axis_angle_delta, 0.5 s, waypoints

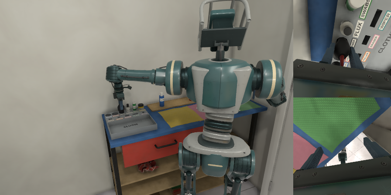R 530 -221 102, 0 0 -100, 0 -100 0, 110. L 277 640 85, 0 0 -100, -83 -55 0, 38. Base. Camera -948 68 685, 89 27 -37, 27 -96 -6

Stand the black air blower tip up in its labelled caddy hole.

right position: 0.0 0.0 0.0
left position: 0.0 0.0 -0.9; gripper: 3.5
base: 0.0 0.0 0.0
